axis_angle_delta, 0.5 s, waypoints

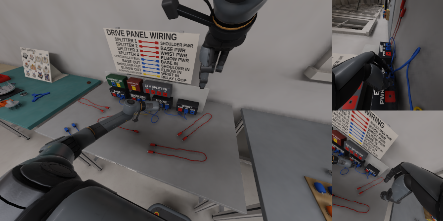R 436 28 443, 0 0 -100, 100 0 0, 16, tips 17 24 124, 26 69 125, 6 44 75, -13 40 67. L 661 282 54, 76 -4 -65, -17 95 -27, 3, tips 17 -32 123, 24 -58 124, 6 -45 64, -14 -43 57. Base. Head 20 44. Camera 127 29 598, 67 25 -70, 35 -94 0

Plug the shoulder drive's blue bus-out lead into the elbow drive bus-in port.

right position: 0.0 0.0 0.0; gripper: 1.6; thumb: 0.0 0.0 0.0; index: 0.0 0.0 0.0; middle: 0.0 0.0 0.0; ring: 0.0 0.0 0.0
left position: 1.6 -0.1 0.0; rotation: -0.24 0.18 0.95 3.6; gripper: 0.0; thumb: 0.6 -2.0 -0.7; index: -0.2 2.0 -0.9; middle: 0.0 0.0 0.0; ring: 0.0 0.0 0.0
